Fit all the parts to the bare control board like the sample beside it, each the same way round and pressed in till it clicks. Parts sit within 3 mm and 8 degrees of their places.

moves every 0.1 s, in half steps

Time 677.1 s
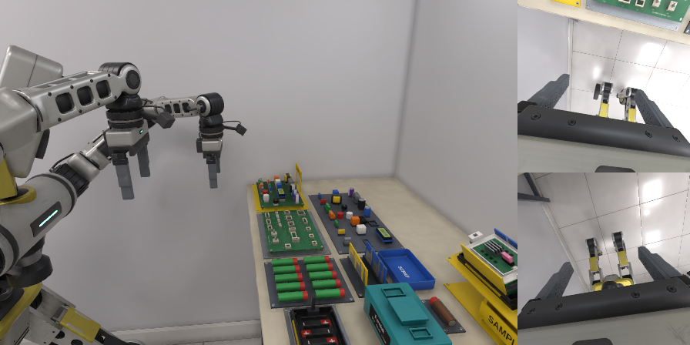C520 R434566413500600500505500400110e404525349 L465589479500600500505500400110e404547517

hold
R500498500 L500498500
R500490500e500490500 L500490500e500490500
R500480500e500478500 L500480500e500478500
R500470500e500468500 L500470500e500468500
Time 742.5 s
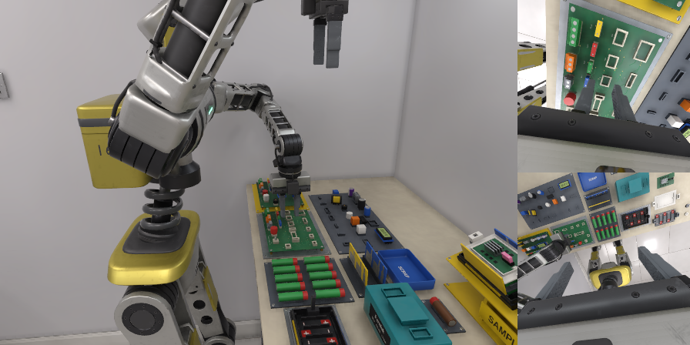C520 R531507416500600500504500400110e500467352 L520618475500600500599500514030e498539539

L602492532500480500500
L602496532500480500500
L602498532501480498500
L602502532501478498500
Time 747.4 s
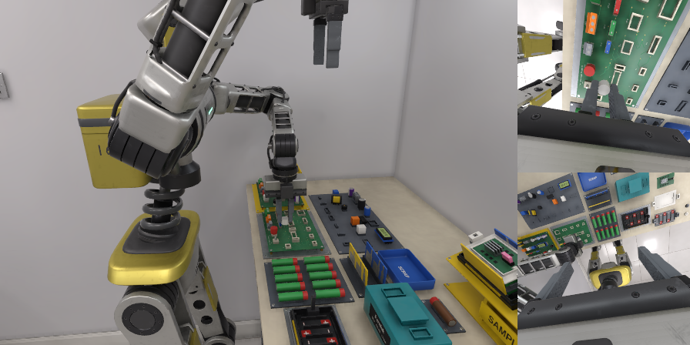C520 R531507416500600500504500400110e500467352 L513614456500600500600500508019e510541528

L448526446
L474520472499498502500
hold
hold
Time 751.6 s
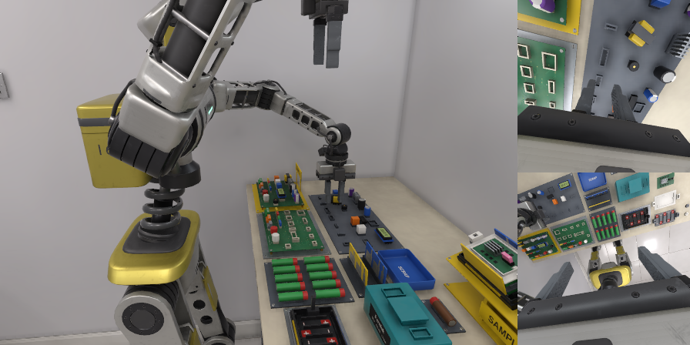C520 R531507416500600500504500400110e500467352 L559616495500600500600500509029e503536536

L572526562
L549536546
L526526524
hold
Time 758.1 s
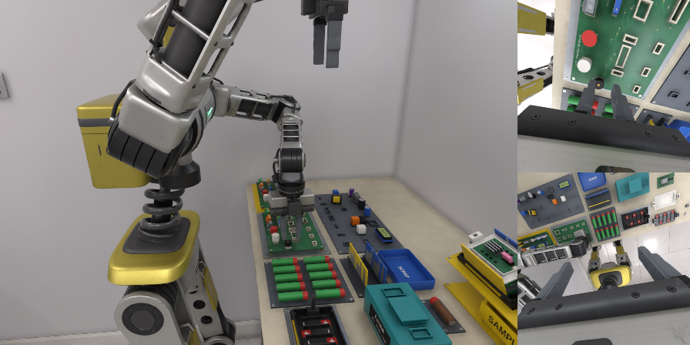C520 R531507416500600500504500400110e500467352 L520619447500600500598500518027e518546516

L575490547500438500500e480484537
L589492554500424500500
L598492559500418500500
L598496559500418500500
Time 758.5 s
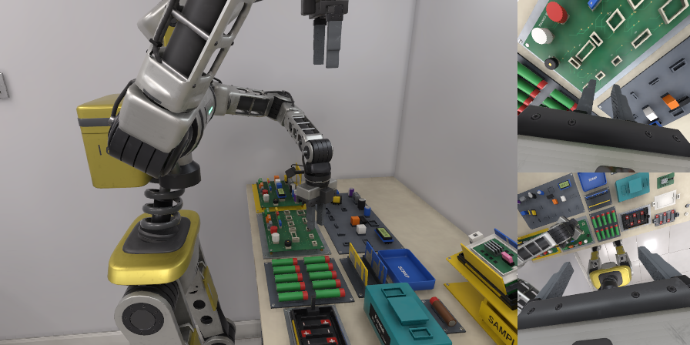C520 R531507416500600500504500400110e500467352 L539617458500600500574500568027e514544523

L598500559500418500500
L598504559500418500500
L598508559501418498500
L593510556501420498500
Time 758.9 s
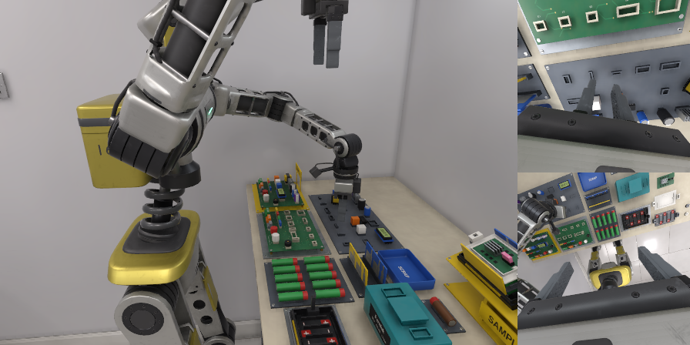C520 R531507416500600500504500400110e500467352 L557618470500600500528500596027e513544523

L578508546501434498500
L557506534501454498500
L529504518500476500500
hold
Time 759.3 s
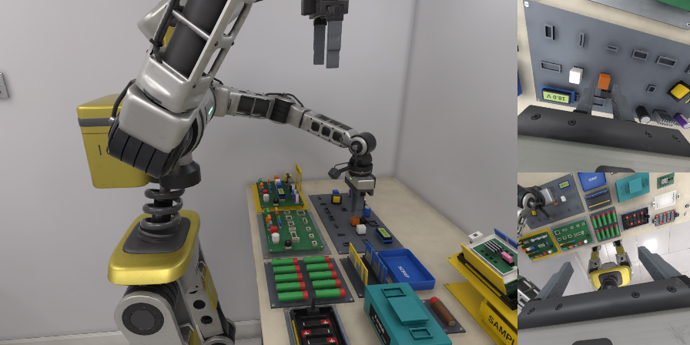C520 R531507416500600500504500400110e500467352 L570619477499600500492500600027e515546520

hold
hold
L500518500501500498500
L500534500
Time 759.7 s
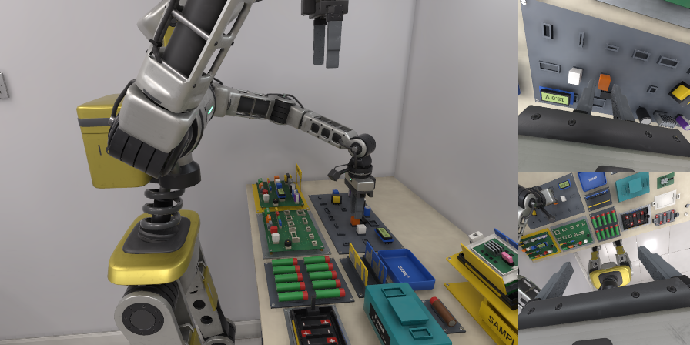C520 R531507416500600500504500400110e500467352 L570622477500600500491500600027e515546520

L498534499501502498500
L501522498
L500514500
L500506500500500500473
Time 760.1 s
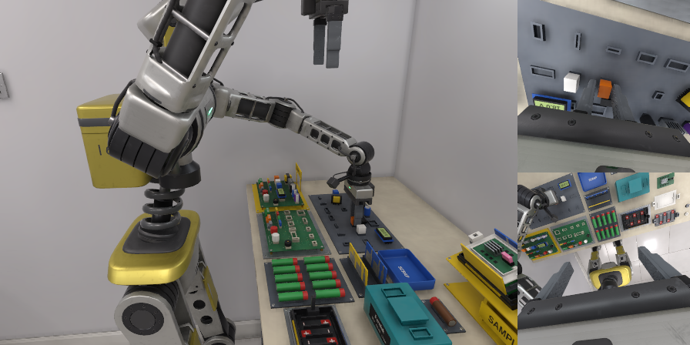C520 R531507416500600500504500400110e500467352 L570626477501600500492500600027e515549519

hold
L500500500
hold
L500496500
L500474500
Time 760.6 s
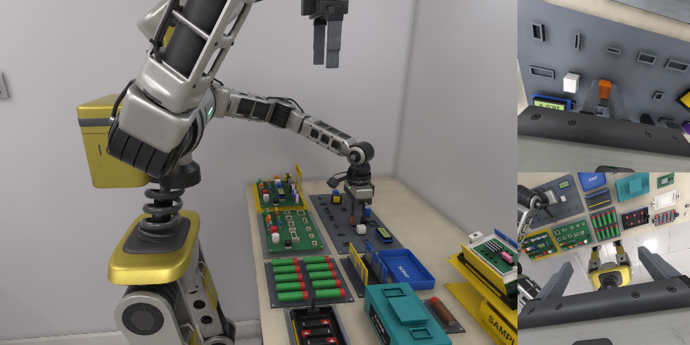C520 R531507416500600500504500400110e500467352 L570625477501600501492500600017e515549519

L495454502500504500500
L471460510500524500500
L442476519500550500500e471476546
L413488529502578501500
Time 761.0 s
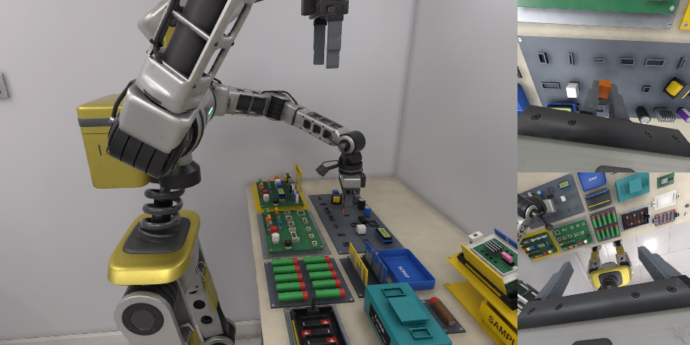C520 R531508416500600500504500400110e500467352 L561618480501600501518499598017e511544526

L394490535501594503500
L383494539501602503500
L383500539501604503500
L384508537501602503500
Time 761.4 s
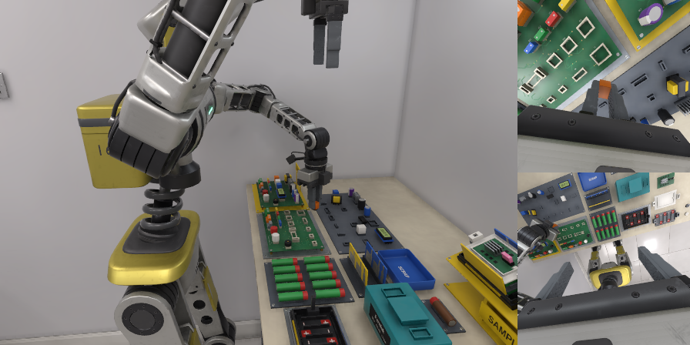C520 R531507416500600500504500400110e500467352 L537617488501600501580499560017e496540540

L387512536501598503500
L408512529499582502500
L434510521500560500500
L465506512500532500500
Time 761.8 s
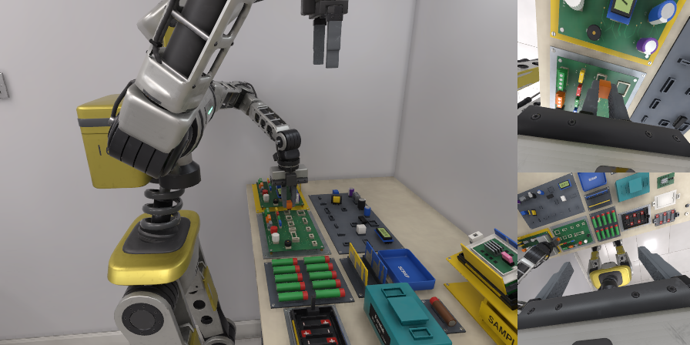C520 R531507416500600500504500400110e500467352 L519619494501600500599499510017e481538548

hold
hold
L501500498
L501500498500500500500
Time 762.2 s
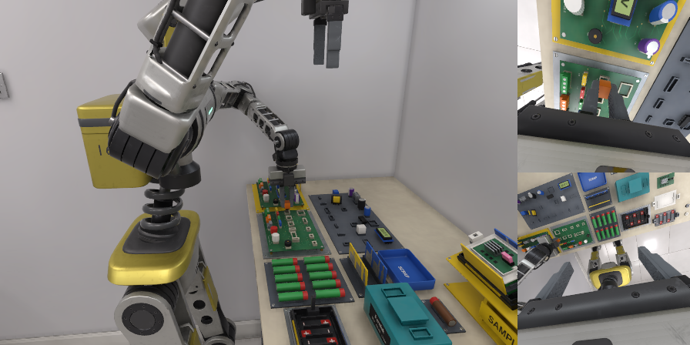C520 R531507416500600500504500400110e500467352 L519619494501600500600499509017e479538549

L501506498
L501514498501500503500e512498497
L501518498
L502518501
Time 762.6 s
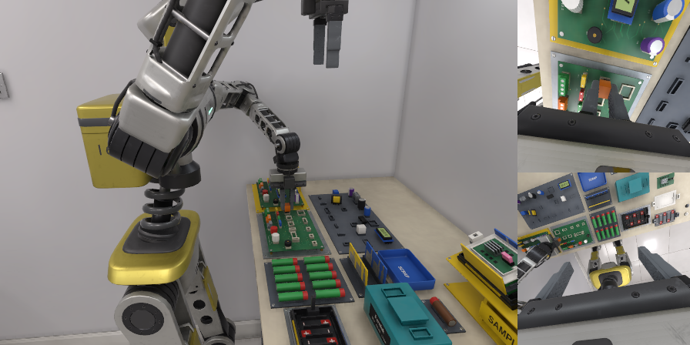C520 R531507416500600500504500400110e500467352 L519622494500600501600500508017e482538548

L500522500
L499528502
L499530502
L499528502
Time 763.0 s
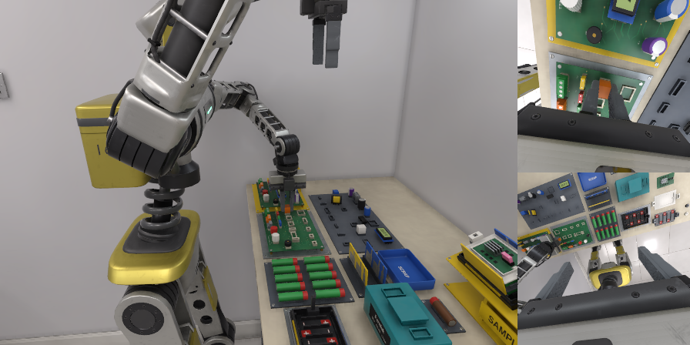C520 R530507416500600500504500400110e500467352 L519623494500600501600500508017e482538548

hold
hold
L500512500
L500498500
L500496500
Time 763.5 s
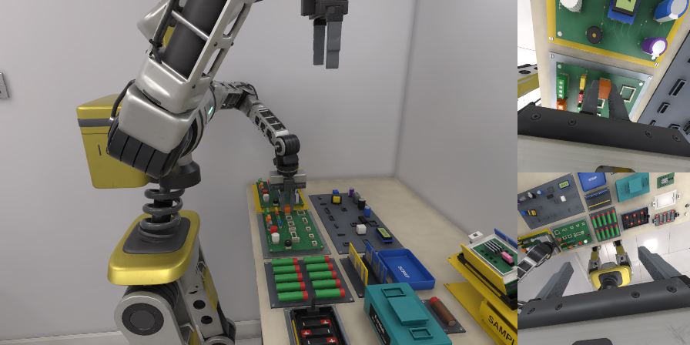C520 R531508416500600500504500400110e500467352 L519623494500600501600500508017e482538548

hold
hold
hold
L500498500500500500510
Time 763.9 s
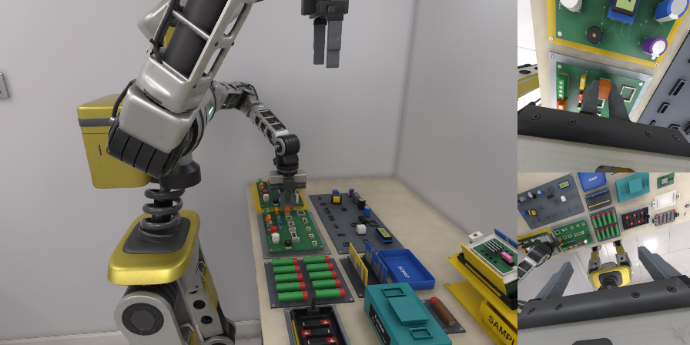C520 R531507416500600500504500400110e500467352 L519623494500600500600500508017e482538548

hold
L500500500
L500498500
L500476500
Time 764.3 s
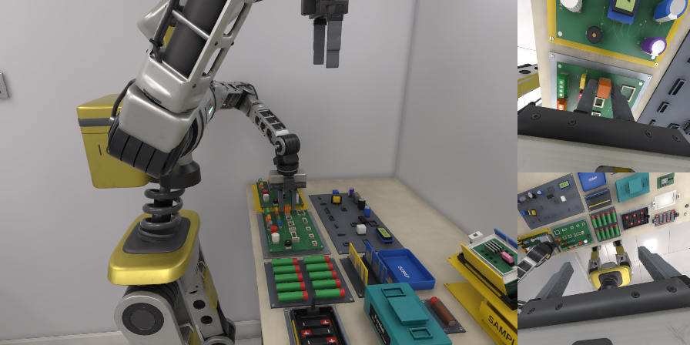C520 R531507416500600500504500400110e500467352 L519622494500600500600500508027e482538548

L504454497500498500500
L522460486500480500500
L546480473500458500500
L573492460500438500500
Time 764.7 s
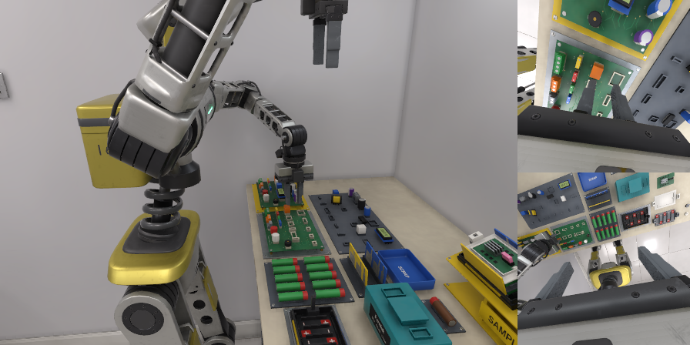C520 R531507416500600500504500400110e500467352 L526615490500600500596500529027e485537547

L589492450500424500500e586508455
L595492446500418500500
L595496446500418500500
L595502446500418500500
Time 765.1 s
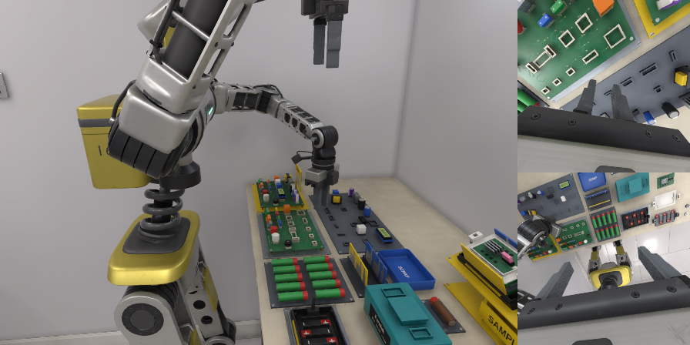C520 R531507416500600500504500400110e500467352 L546614478499600500563500578027e503540536

L594504448501416498500
L595508446501416498500
L591512449501420498500
L576522459501434498500
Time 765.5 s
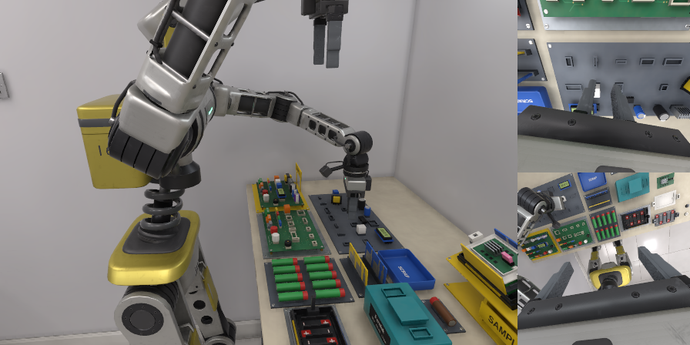C520 R531507416500600500504500400110e500467352 L566616467499600500508500600027e516544520

L554528471501452498500
L529522485501476498500
L511508496499492497500
hold
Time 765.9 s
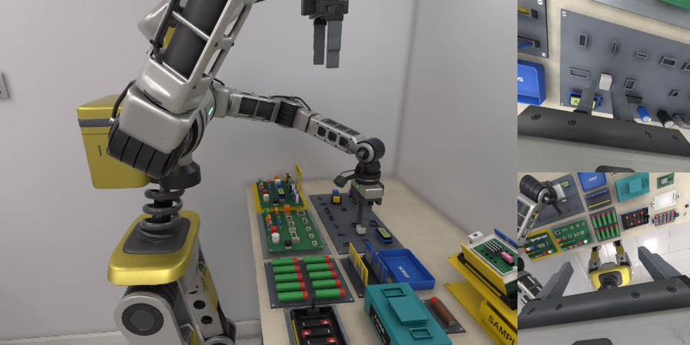C520 R531507416500600500504500400110e500467352 L571620464500600501492499600027e520547512

hold
L498506504
L497512505
L498518504
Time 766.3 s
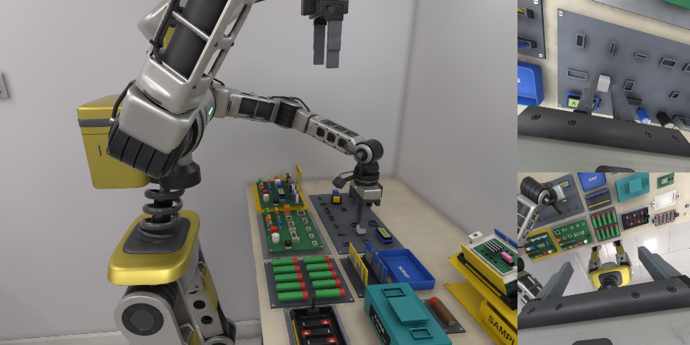C520 R531507416500600500504500400110e500467352 L571621465500600500492500600027e520547512

L501520503
L500522500
L500520500
L500514500
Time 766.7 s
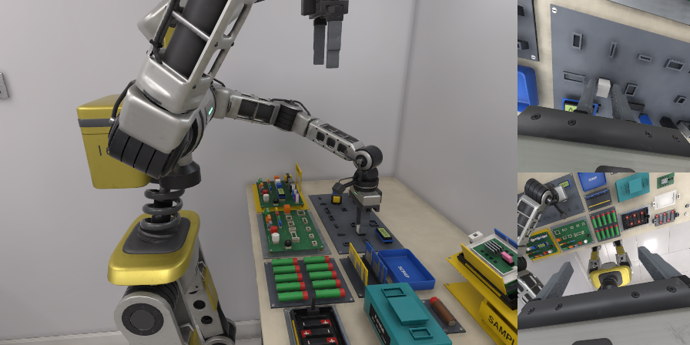C520 R531507416500600500504500400110e500467352 L571625465500600500492500600027e520550511

L500506500500500500473
hold
hold
hold
L499496502
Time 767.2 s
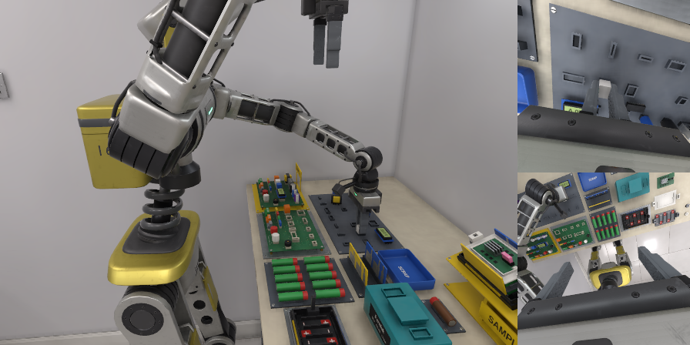C520 R531507416500600500504500400110e500467352 L571626465500600500492500600017e520550511

L500474500
L496454503500504500500
L472458511500526500500
L440476522500552500500
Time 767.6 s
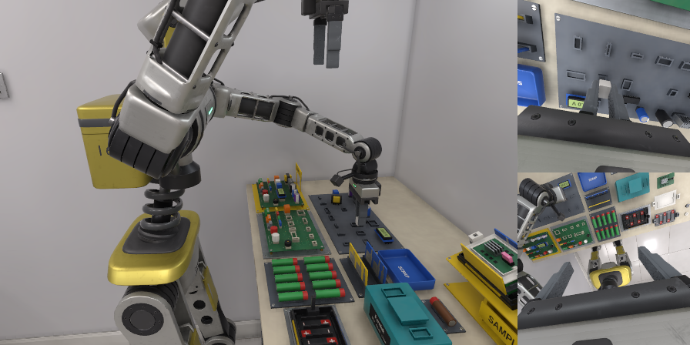C520 R531507416500600500504500400110e500467352 L569619466500600500500500600017e519546515

L412488535500576500500e457478570
L393490542499594502500e445474578
L383494544499602502500
L383500545501604503500
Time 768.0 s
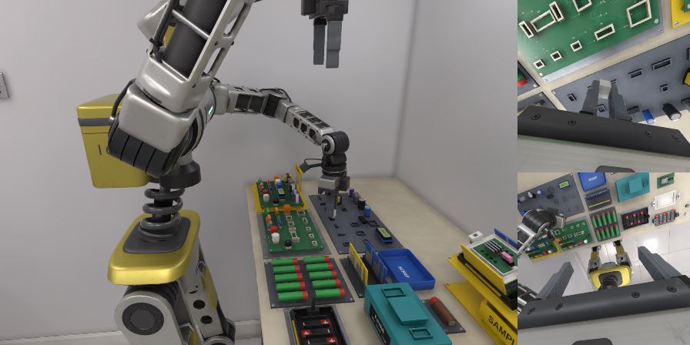C520 R531507416500600500504500400110e500467352 L550617473501600500552500585017e507542531

L383506545501604503500
L386510543499600502500
L406512534499582502500
L432510525500560500500
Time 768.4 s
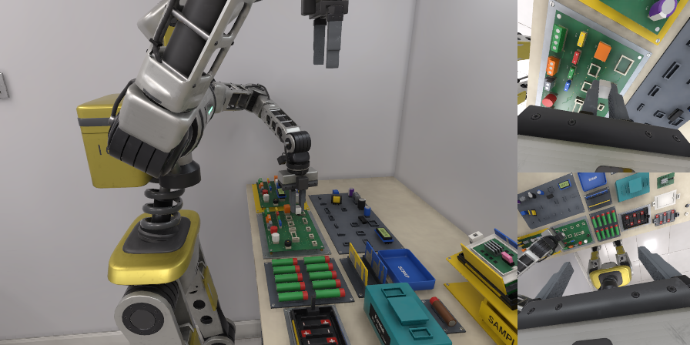C520 R531507416500600500504500400110e500467352 L524618483500600500598500522017e491539543

L466506515500532500500
L489502504
hold
hold
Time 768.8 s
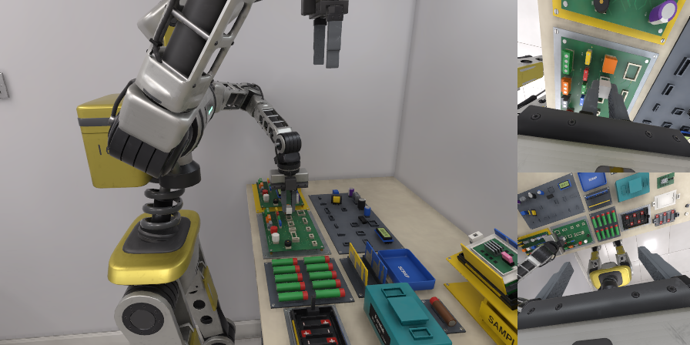C520 R531507416500600500504500400110e500467352 L520619485500600500600500508017e488539545

L501508498502500501500
L501516498
L503522499
L502522501e509502495
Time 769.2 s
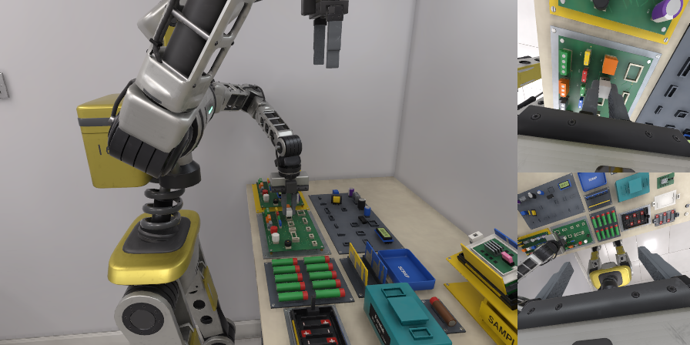C520 R531507416500600500504500400110e500467352 L520622484500600500600500508017e489540544

L499522502
L499530502
L499532502
L499534502
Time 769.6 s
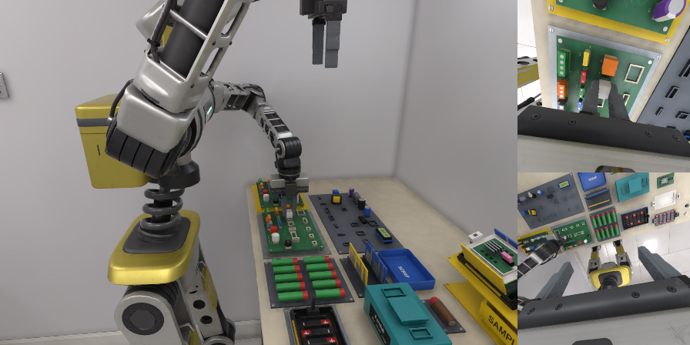C520 R530507416500600500504500400110e500467352 L520623484500600501600500508017e490540544

hold
hold
L499512502
L500498500
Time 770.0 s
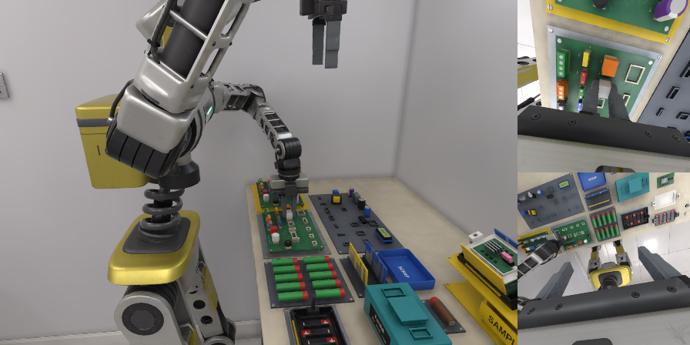C520 R530508416500600500504500400110e500467352 L520623484500600501600500508017e490540544

L500496500
hold
hold
hold
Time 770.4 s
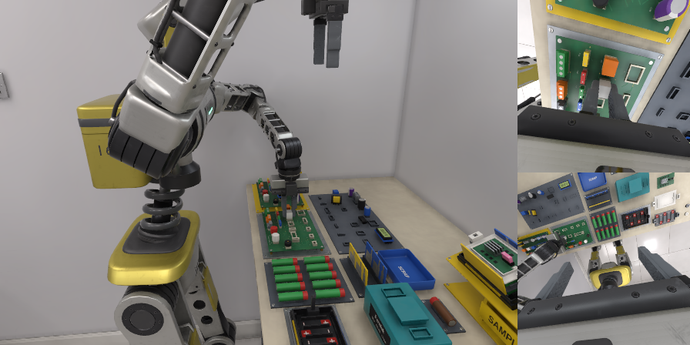C520 R531507416500600500504500400110e500467352 L520623484500600500600500508017e490540544

L500498500500498500510
L500500500
hold
hold
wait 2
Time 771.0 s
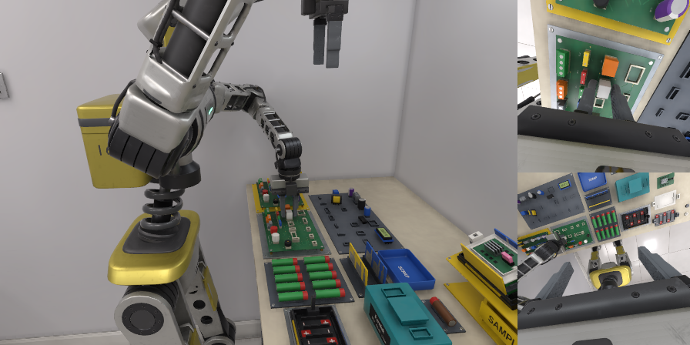C520 R531507416500600500504500400110e500467352 L520623484500600500600500508027e490540544

hold
L500496500
L500474500
L503454504
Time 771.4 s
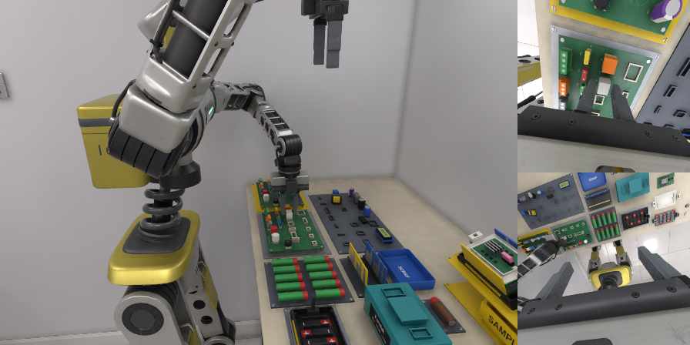C520 R531507416500600500504500400110e500467352 L520619484500600500600500509027e489539544

L521462521
L543482541
L564490560
L578490573
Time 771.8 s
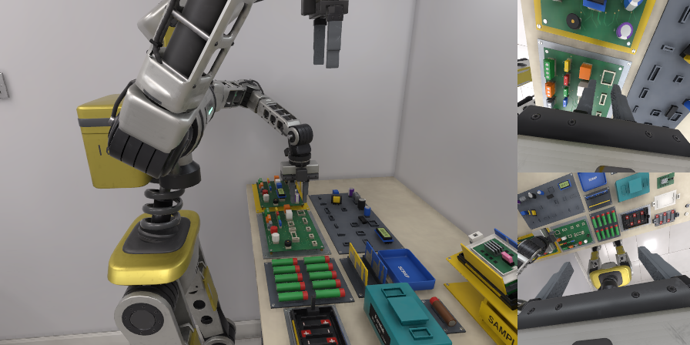C520 R531507416500600500504500400110e500467352 L530615494500600500600500509027e486536546

L583492580
L583496580
L583500580
L584502579e532496484
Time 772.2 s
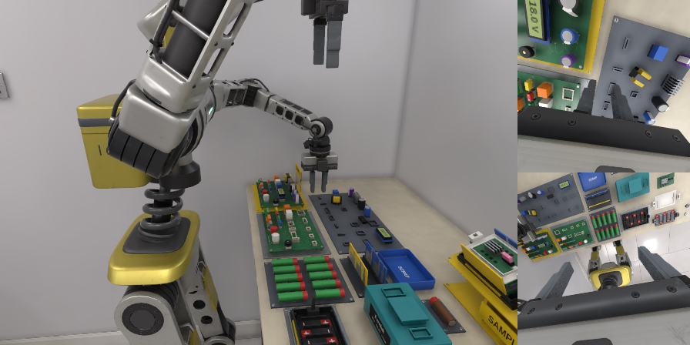C520 R531507416500600500504500400110e500467352 L548614511499600500600501509027e488535545

L583508580
L582512578
L566522565
L546528547
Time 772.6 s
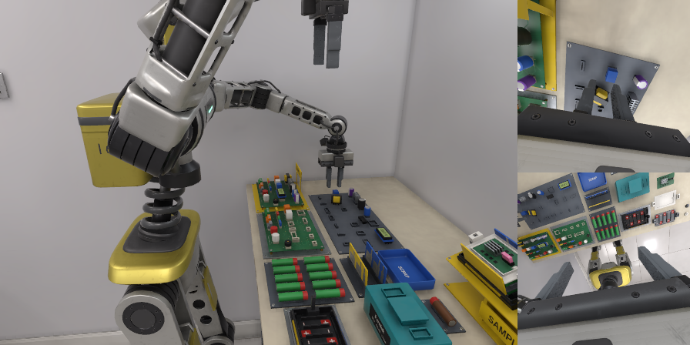C520 R531508416500600500504500400110e500467352 L563617525499600500600501509027e497537540

L524522525
hold
hold
L500500500
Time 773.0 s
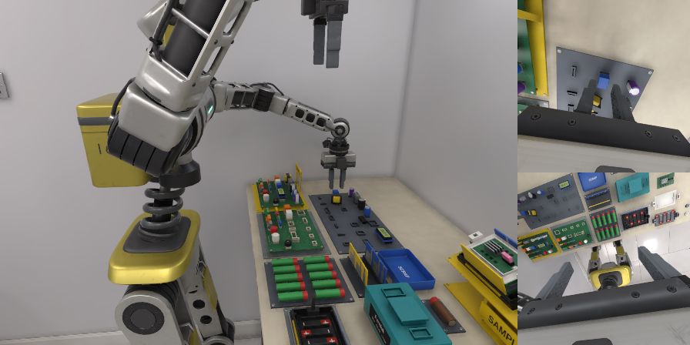C520 R531507416500600500504500400110e500467352 L566619528500600500600500509027e499538538

L500504500
L499516502
L497530501
L497530501
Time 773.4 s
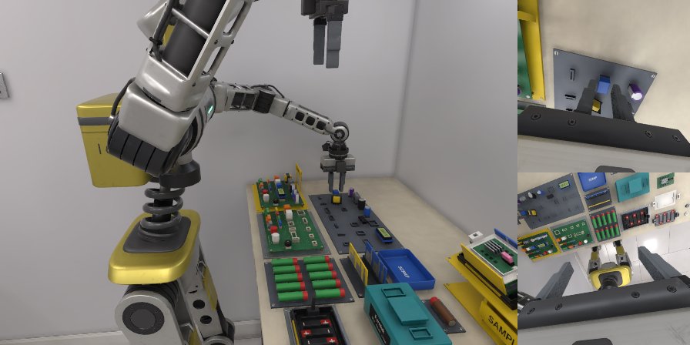C520 R531507416500600500504500400110e500467352 L565623528500600500600500509027e500540538

L498524499
L500514500
L500506500501500498473
hold
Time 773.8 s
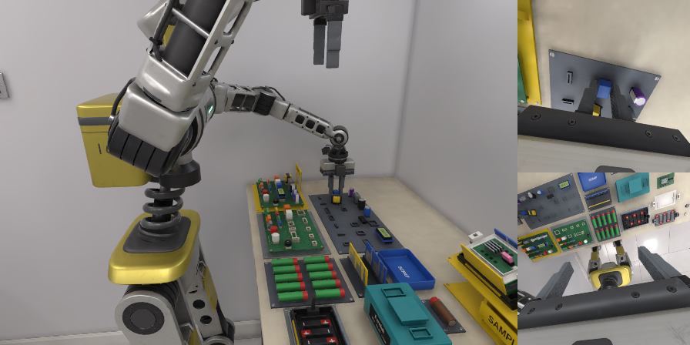C520 R531507416500600500504500400110e500467352 L565626528500600500600500509024e500541537

L500500500500500500500
hold
L501496498
L500474500
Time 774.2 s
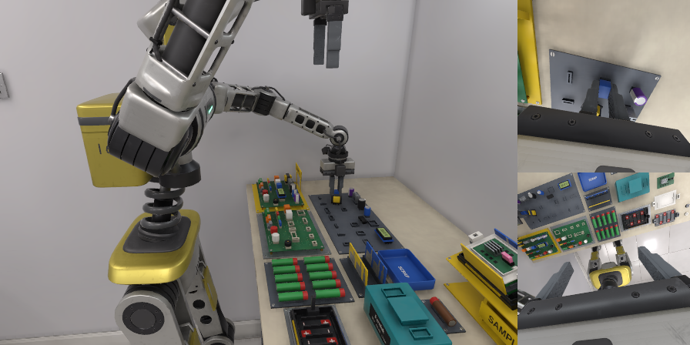C520 R531507416500600500504500400110e500467352 L565625528500600501600500509017e500541537

L497450496
L480436477
L457438450
L438456426
